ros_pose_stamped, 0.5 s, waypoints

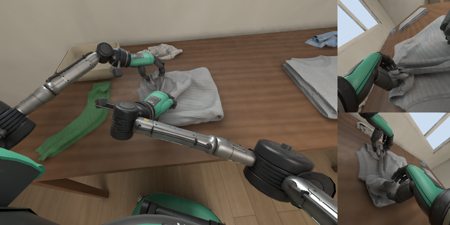R 425 144 848, 26 -6 -96, 94 -20 27, 43, tips 15 18 124, 21 76 125, 4 75 125, -12 75 122, -28 76 109. L 603 217 851, 22 -30 -93, -54 76 -37, 42, tips 15 -18 124, 21 -76 125, 4 -74 125, -13 -75 122, -28 -76 110. Base. Head 15 45. Camera 147 21 1250, 56 18 -81, 26 -97 -4
right_pose: {position: {x: 0.4250, y: 0.1444, z: 0.8481}, orientation: {x: 0.771, y: 0.622, z: 0.085, w: 0.104}}
right_gripper: {position: 0.0426}
right_thumb: {thumb_x: 0.0152, thumb_y: 0.0180, thumb_z: 0.1242}
right_index: {index_x: 0.0211, index_y: 0.0761, index_z: 0.1248}
right_middle: {middle_x: 0.0040, middle_y: 0.0752, middle_z: 0.1249}
right_ring: {ring_x: -0.0124, ring_y: 0.0746, ring_z: 0.1216}
right_little: {little_x: -0.0280, little_y: 0.0757, little_z: 0.1093}
left_pose: {position: {x: 0.6034, y: 0.2166, z: 0.8513}, orientation: {x: -0.299, y: 0.936, z: -0.178, w: 0.061}}
left_gripper: {position: 0.0420}
left_thumb: {thumb_x: 0.0150, thumb_y: -0.0180, thumb_z: 0.1243}
left_index: {index_x: 0.0211, index_y: -0.0755, index_z: 0.1252}
left_middle: {middle_x: 0.0041, middle_y: -0.0745, middle_z: 0.1251}
left_ring: {ring_x: -0.0128, ring_y: -0.0754, ring_z: 0.1220}
left_little: {little_x: -0.0281, little_y: -0.0763, little_z: 0.1095}
base: {forward: 0.0000, left: 0.0000, turn_left: 0.000}
head: {pan: 0.262, tilt: 0.784}

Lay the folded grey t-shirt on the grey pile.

right_pose: {position: {x: 0.4178, y: 0.1513, z: 0.8553}, orientation: {x: 0.771, y: 0.622, z: 0.085, w: 0.104}}
right_gripper: {position: 0.0524}
right_thumb: {thumb_x: 0.0153, thumb_y: 0.0121, thumb_z: 0.1244}
right_index: {index_x: 0.0211, index_y: 0.0819, index_z: 0.1252}
right_middle: {middle_x: 0.0042, middle_y: 0.0818, middle_z: 0.1248}
right_ring: {ring_x: -0.0123, ring_y: 0.0823, ring_z: 0.1214}
right_little: {little_x: -0.0272, little_y: 0.0822, little_z: 0.1091}
left_pose: {position: {x: 0.6002, y: 0.2255, z: 0.8573}, orientation: {x: -0.299, y: 0.936, z: -0.178, w: 0.061}}
left_gripper: {position: 0.0519}
left_thumb: {thumb_x: 0.0150, thumb_y: -0.0120, thumb_z: 0.1241}
left_index: {index_x: 0.0211, index_y: -0.0817, index_z: 0.1254}
left_middle: {middle_x: 0.0043, middle_y: -0.0815, middle_z: 0.1254}
left_ring: {ring_x: -0.0126, ring_y: -0.0820, ring_z: 0.1219}
left_little: {little_x: -0.0270, little_y: -0.0837, little_z: 0.1093}
base: {forward: -0.0002, left: 0.0005, turn_left: 0.000}
